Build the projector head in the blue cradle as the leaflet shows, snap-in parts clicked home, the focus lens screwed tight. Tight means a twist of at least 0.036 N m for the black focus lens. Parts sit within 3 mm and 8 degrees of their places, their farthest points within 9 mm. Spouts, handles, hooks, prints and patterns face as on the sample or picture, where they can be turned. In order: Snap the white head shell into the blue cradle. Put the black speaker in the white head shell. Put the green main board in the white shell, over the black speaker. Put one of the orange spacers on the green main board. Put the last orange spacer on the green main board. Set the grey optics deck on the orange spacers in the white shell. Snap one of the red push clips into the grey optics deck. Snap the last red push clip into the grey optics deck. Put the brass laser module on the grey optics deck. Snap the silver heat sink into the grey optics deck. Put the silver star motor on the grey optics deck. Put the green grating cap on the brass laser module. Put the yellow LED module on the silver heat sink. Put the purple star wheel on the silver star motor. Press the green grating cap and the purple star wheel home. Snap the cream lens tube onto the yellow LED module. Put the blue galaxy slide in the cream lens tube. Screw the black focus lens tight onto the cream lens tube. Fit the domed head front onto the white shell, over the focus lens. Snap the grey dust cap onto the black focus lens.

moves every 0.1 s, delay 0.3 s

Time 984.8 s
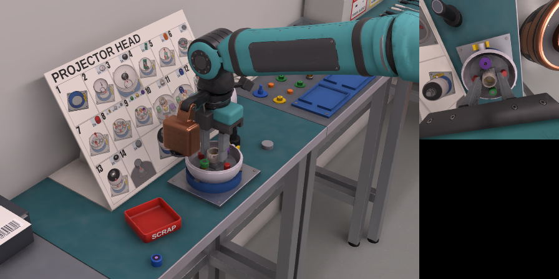C533 R503687517500600500580500440035

R501488499
R501493499500500500479
R500498499
R500501500
R501503500
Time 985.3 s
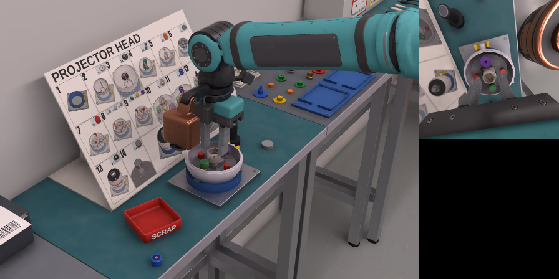C533 R503683517500600500580501440035

R501506500
R501508499
R501511499
R501515499
R501517499
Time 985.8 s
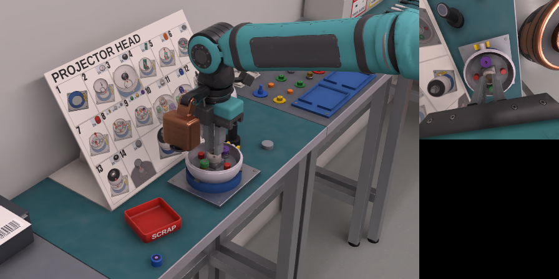C533 R503684517500600500580501440014

hold
R501512500
R501505500
R501502499
R501501499
R501501499500500500500
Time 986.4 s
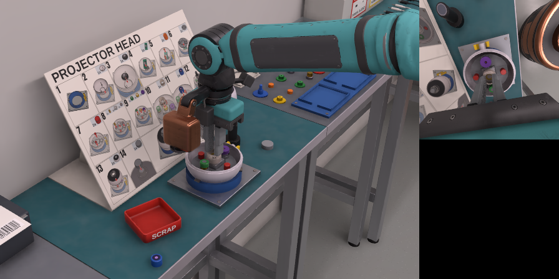C533 R503684517499600501580501440014

hold
hold
R501496499
R500491497
R497487489
R492486478500500500517
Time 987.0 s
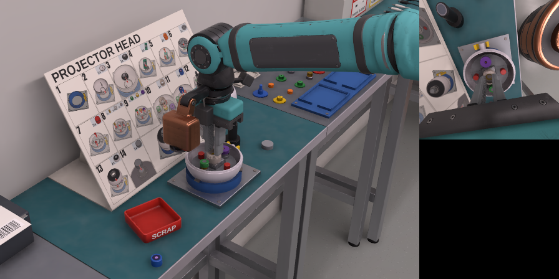C533 R503684517500600500580500440014

R486491463
R482498452
R479504444
R479508441
R478510440
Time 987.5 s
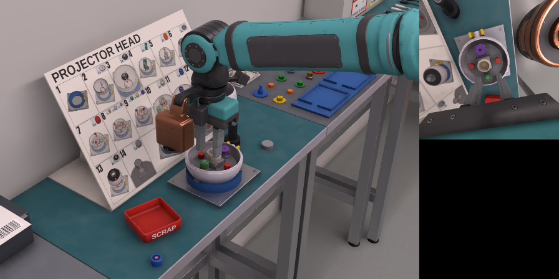C533 R499680509500600500580500440031

R478511441
R477511441
R478511441
R478511441
R479513442
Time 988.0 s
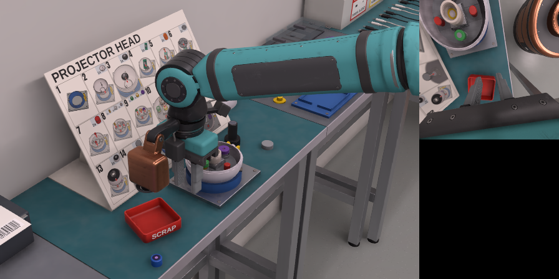C533 R489684484500600501580500440031

R480516448
R484519456
R490518471
R495515484
R498509494
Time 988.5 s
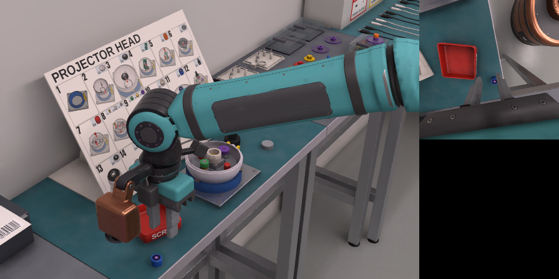C533 R479690459500600501580500440031

hold
hold
hold
hold
hold
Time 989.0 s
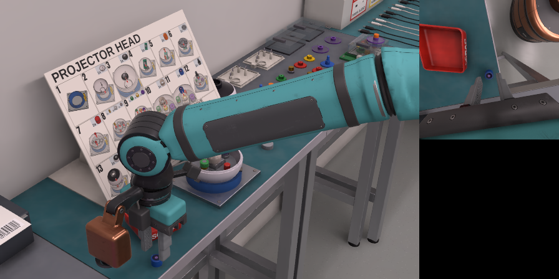C533 R476696453500600500580500440031

hold
R502498501
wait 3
R501504500
R501508500
R501512500
R501511500
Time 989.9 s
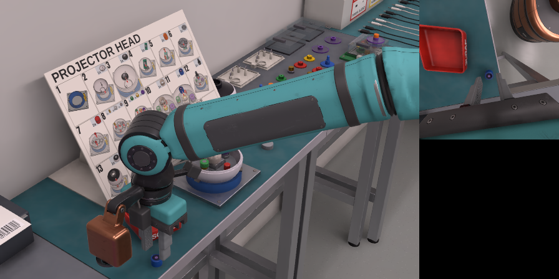C533 R477696453500600500580500440031

R501508500
hold
hold
hold
R501498500500500500469
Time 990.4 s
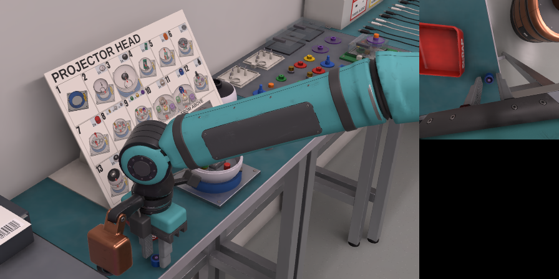C533 R477701453500600500580500440031

hold
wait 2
R502496500
R502491501
R504483507
R508476517
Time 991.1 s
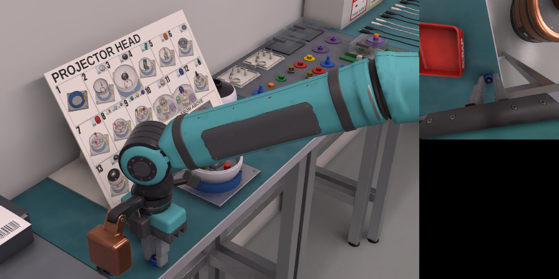C533 R476701453500600500580500440019

R513472530
R518472543
R521474551
R523476556
R524478557
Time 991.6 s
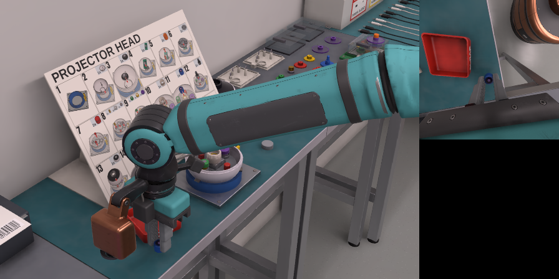C533 R479694458500600500580500440019

R524479557501500500500
R524480557
R524480558
R524480558
R524480558
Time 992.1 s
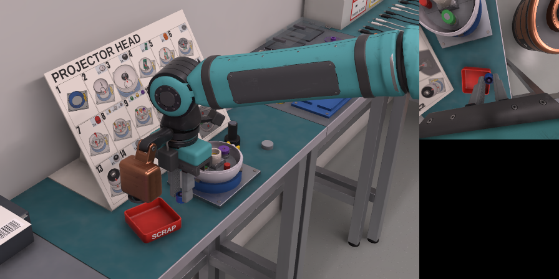C533 R488684481500600499580500440019

R523485555
R520491549
R516499538
R510505524
R506507512
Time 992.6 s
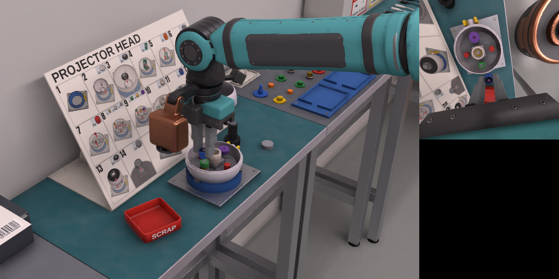C533 R499675506499600499580500440019

hold
hold
hold
hold
hold
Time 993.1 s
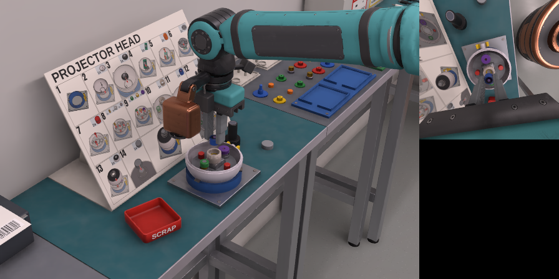C533 R503677517500600500580500440019

hold
R500499499
hold
R500499499
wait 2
R501504499
R501509499
R501513500
R501513500
R501511500
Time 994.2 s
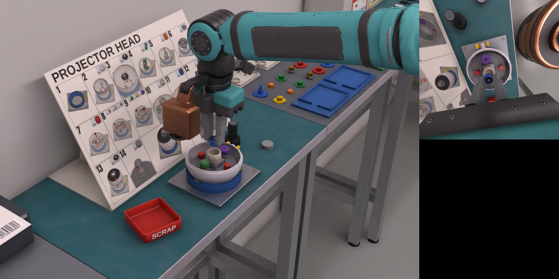C533 R503678517500600500580500440019

R501509499
R501506499
hold
hold
hold
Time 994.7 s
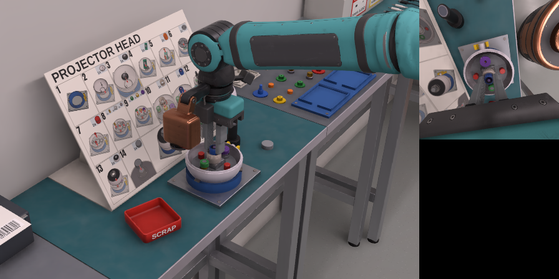C533 R503683517500600500580500440019

R501499500500500500510
R500499500500500500507
hold
hold
R501497499
R501493500
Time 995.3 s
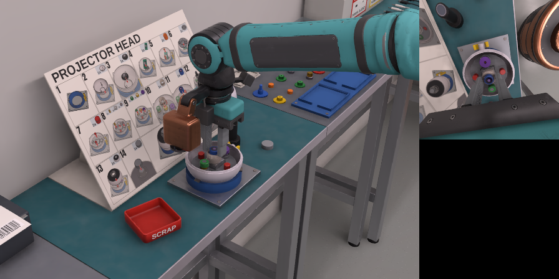C533 R503684517500600500580500440026

R502488502
R504484511500499500500
R507483522500498500508
R512486538500496500500
R515492551500494500500
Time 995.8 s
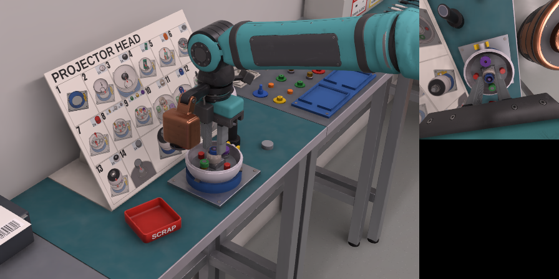C533 R503682517500600500580500440026

R518498559500493500500
R518503561500493500500
R517509556501494500500
R515512547501495500500
R510514531
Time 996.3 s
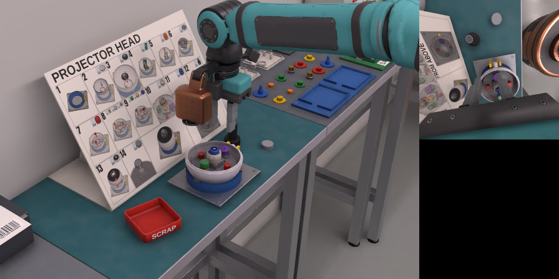C533 R508678533500600500584500445034

R506513518
R502508507
hold
hold
hold
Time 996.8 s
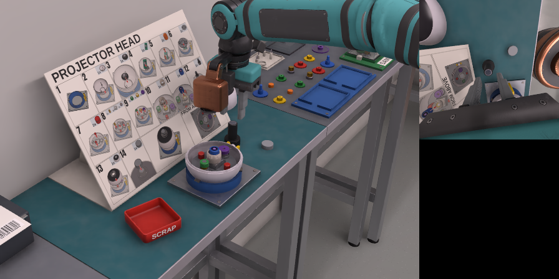C533 R514683552500600500587500451034

hold
R501504499
R501509499
R501515499
R500517499
R500517499
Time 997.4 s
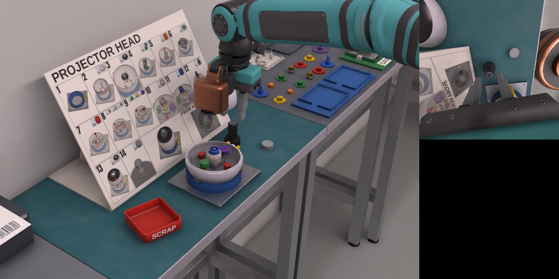C533 R514685553500600500587500451034

R500514499
R501509500
hold
hold
R500499499500500500466
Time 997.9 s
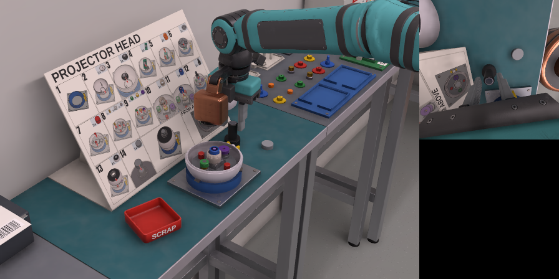C533 R514692553500600500587500451034

hold
hold
hold
R501498499
R501494499
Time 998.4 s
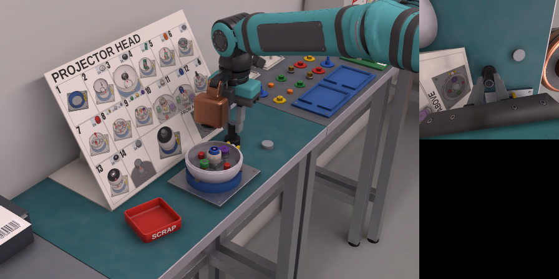C533 R514693553500600500587500451021

R500488498500499500500
R499478494500494500500
R497470488500488500500
R495465478500480500500
R492463469500473500500
R489466459500466500500
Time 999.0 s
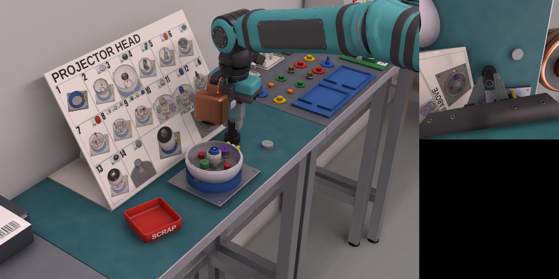C533 R514690552500600500588500452021

R486469452500462500500
R485471447500461500500
R485474446500462500500
R487478450500467500500
R489485458499474500500
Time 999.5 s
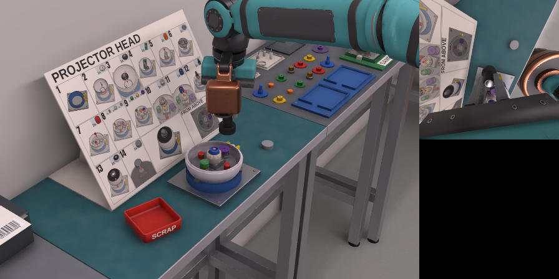C533 R509674537500600500600500498021

R492492470499484500500
R495499482
R498502491
hold
hold
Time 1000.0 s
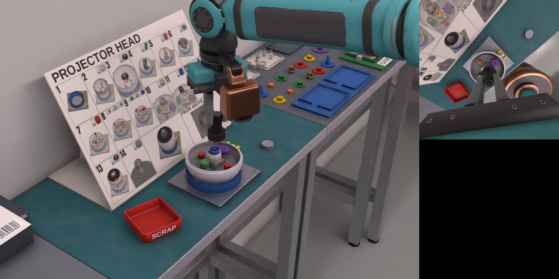C533 R504667519500600500593500538021

hold
R501504500
R501509500
R501513500
R501513500
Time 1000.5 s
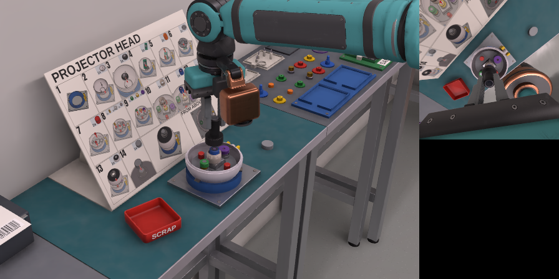C533 R503668517500600500592500539021

R501512500
R501511500
R501507499
hold
hold
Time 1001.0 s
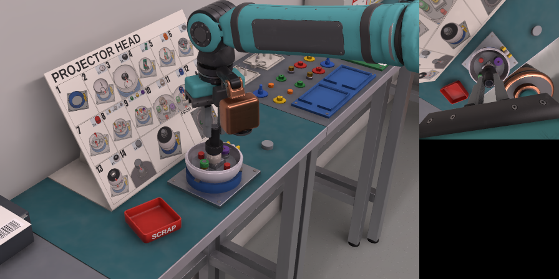C533 R503674517500600500592500539021

R500500499500511500500
R500500500500524500500
R501500500500541500500
R501500500500554501500
R501500499500562501500
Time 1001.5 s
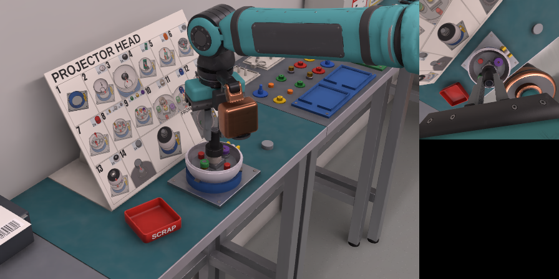C533 R503675517500600500594500533021

R501500499500565500500
R500500499500566500500
R500500499500566500500
R501500499500566501500
R501500500500566501500
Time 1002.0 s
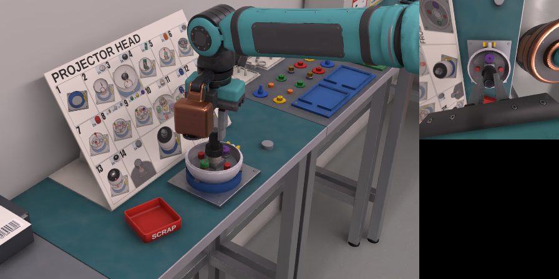C533 R503675517500600500588500452021

R501500500500566501500
R500500499500566500500
R500500499500566500500
R500500499501567500500
R501500499500567501500
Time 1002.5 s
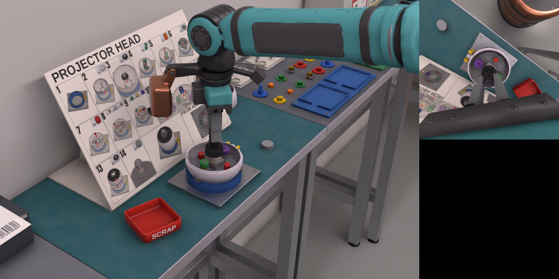C533 R503675517500600500508500400021

R501500499500566501500
R501500500500566500500
R500500500500566500500
R500500500500566500500
R500500499500566500500
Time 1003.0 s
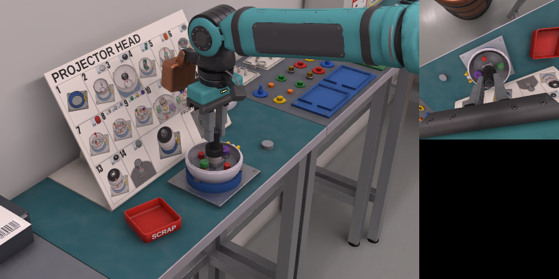C533 R503675517500600500415500448021

R501500499500566500500
R501500499500566500500
R501500499500566500500
R501500499500566500500
R501500499500566500500
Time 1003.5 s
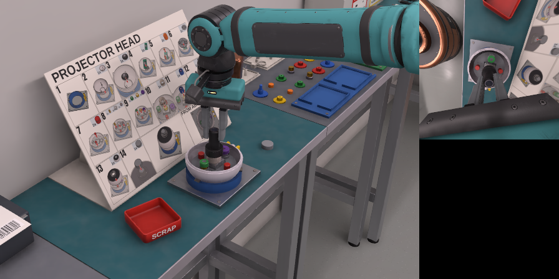C533 R503675517500600500406500534021

R501500500500566500500
R501500500499566500500
R501500500499564500500
R501500499500555500500
R501500499500543500500
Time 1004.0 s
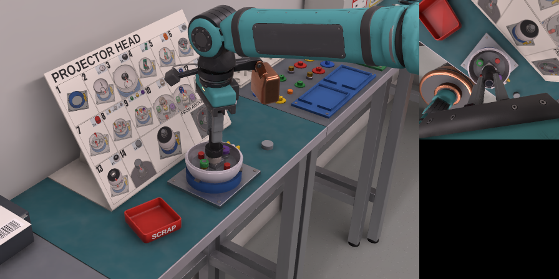C533 R503675517500600501477499597021

R501500499500526500500
hold
hold
hold
hold
